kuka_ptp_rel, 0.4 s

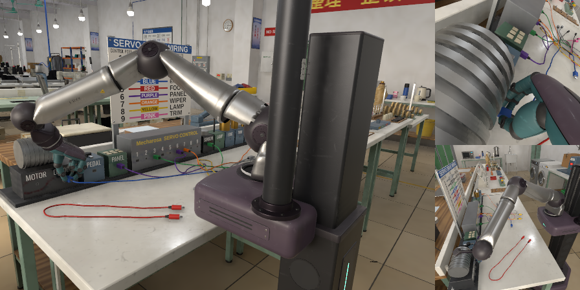R joints -18 64 36 61 115 -89 -28, 610 240 61, 19 2 -98, 2 -100 -2, 10, tips 13 35 124, 24 60 125, 7 61 125, -10 43 56, -22 42 51. Torso joints 649. Base. Camera -305 611 403, 63 -74 -25, -75 -66 4

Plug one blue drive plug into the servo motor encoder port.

PTP_REL {A1 -1.36, A2 2.76, A3 -0.36, A4 -6.56, A5 2.71, A6 -4.56, A7 2.77}
GRIP(0.0)
SET_thumb({thumb_x 2.1, thumb_y 10.0, thumb_z -6.0})
SET_index({index_x -0.4, index_y -6.1, index_z -2.8})
SET_middle({middle_x -0.6, middle_y -5.1, middle_z -2.0})
